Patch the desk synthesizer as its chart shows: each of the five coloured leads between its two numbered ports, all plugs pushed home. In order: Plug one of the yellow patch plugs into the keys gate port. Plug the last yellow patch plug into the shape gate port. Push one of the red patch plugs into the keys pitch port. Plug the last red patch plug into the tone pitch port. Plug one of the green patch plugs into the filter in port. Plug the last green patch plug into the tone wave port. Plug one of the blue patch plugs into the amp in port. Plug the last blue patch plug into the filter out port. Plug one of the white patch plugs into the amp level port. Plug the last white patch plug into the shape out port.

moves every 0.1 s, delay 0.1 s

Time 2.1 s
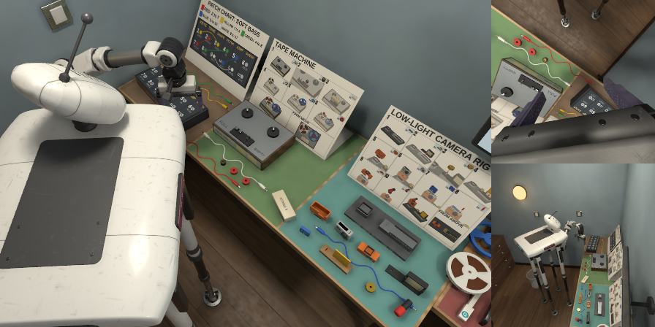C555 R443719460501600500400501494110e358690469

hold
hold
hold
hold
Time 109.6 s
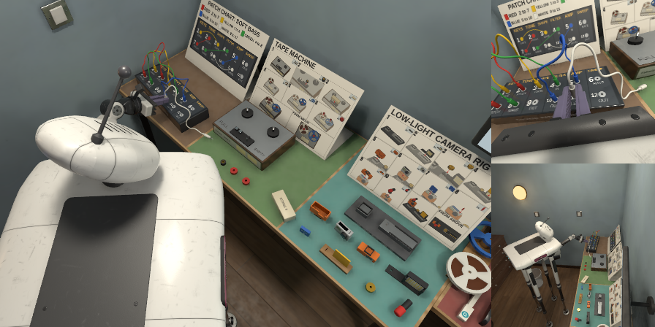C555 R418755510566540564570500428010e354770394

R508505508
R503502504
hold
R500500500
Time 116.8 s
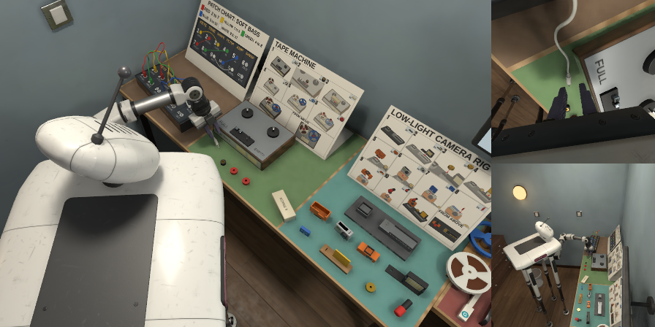C555 R466770475527596495577482562024e371722434

R501523500
R500519500
R499514499
R500510500
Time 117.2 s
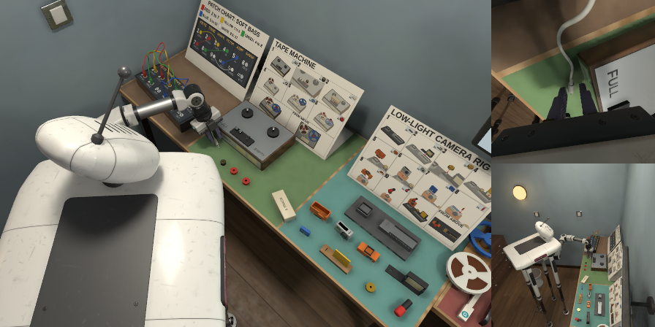C555 R466778475527596495576482562024e371726435

R500508500
R500507500500500499476
hold
R500501500500500500500
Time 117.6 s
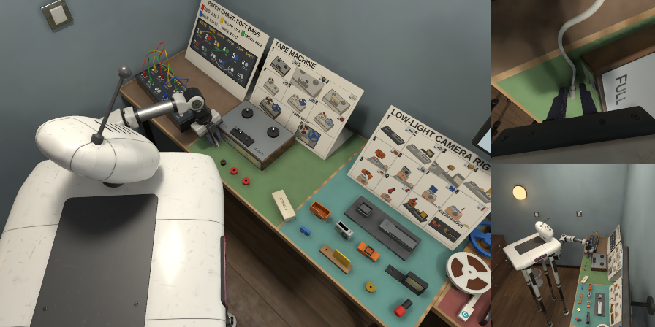C555 R466781475527596495576482562024e371728434

hold
hold
hold
R499498500
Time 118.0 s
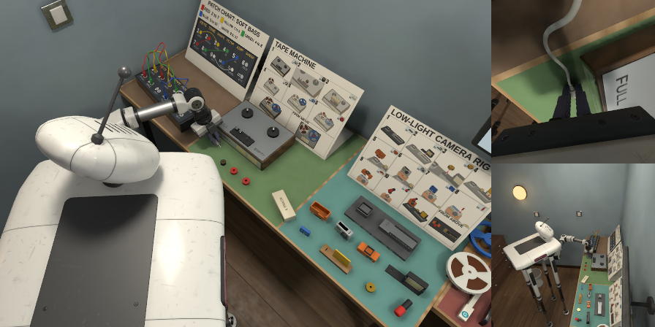C555 R466781475527596495576482562011e371727434

R498488500503502500500
R497475500506505500500
R491458500512510501500e491481490
R484448502517515502500
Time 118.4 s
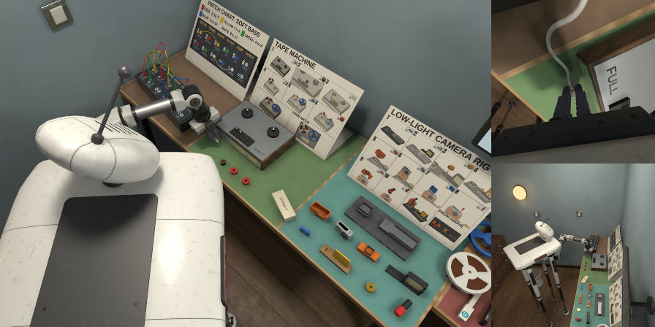C555 R465771475526596501581477555011e369723432

R474454506522518502500
R467467509524519502500
R461479512524520502500
R460483513524520502500
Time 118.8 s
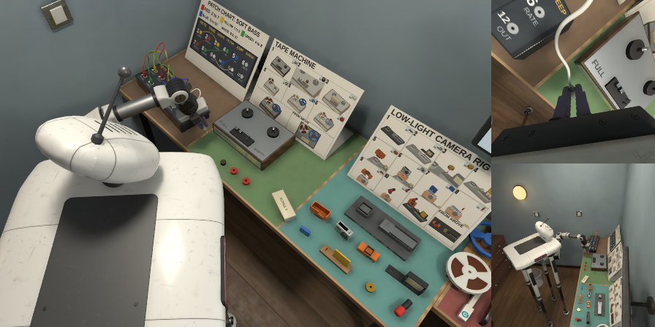C555 R452756478527593526592468522011e358718420

R459485513524520502500
R459485513525520501500
R458487516525521501500
R457488520525521502500
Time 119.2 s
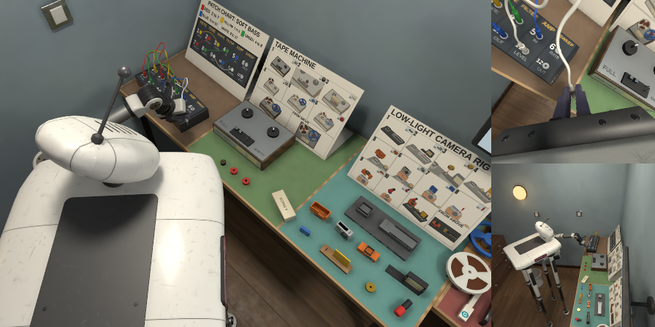C555 R435750483535581548594469484011e347729401

R454492528524520502500
R452495536524519502500
R452499544523518502500
R454502548521516502500
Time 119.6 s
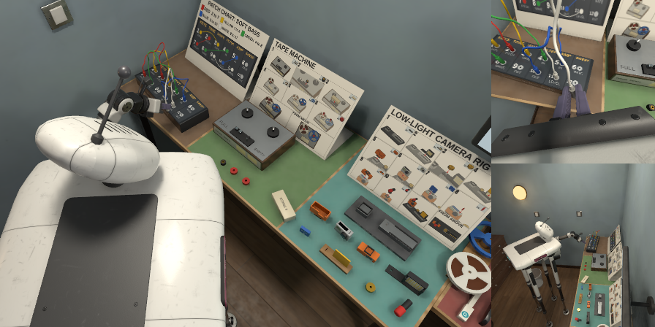C555 R415748496548564560585483451011e344746389

R456505550519514502500
R459506553517513502500
R470509558512510501500
R483512560507506501500
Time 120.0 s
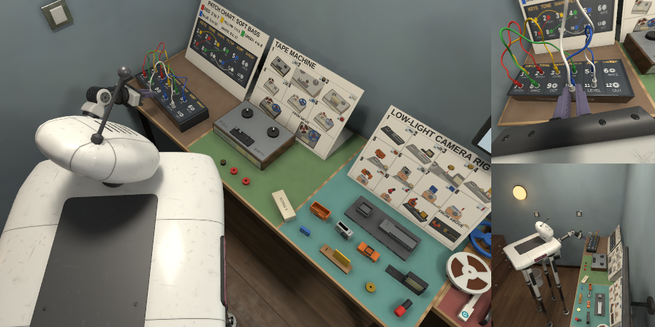C555 R398750518558551564575497434011e349755398

R499514551504502501500
R509513538
R513510524
R511507515
